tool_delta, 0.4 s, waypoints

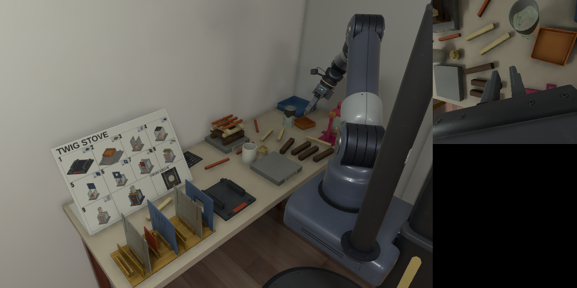R 406 611 1245, -47 88 -1, 49 27 83, 19. Base. Camera 748, 0 54 84, 100 1 0

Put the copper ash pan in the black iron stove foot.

R495589512469486537500
